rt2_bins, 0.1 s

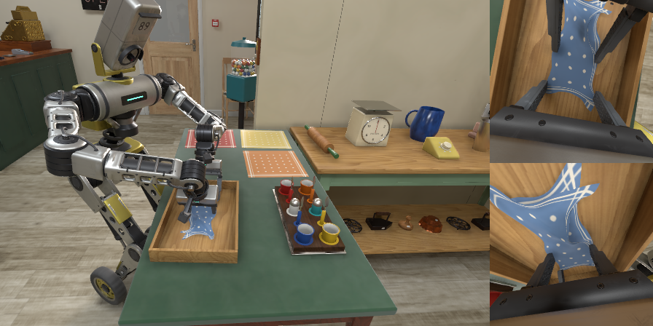R 503 -148 22, -21 43 -88, -90 -43 0, 66. L 464 -81 22, 17 -33 -93, -89 -45 0, 88. Base. Camera 907 -696 543, -38 80 -46, 89 45 4

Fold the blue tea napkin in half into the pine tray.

0 128 128 128 128 128 128 101 128 128 128 128 128 128 45 128 128 128
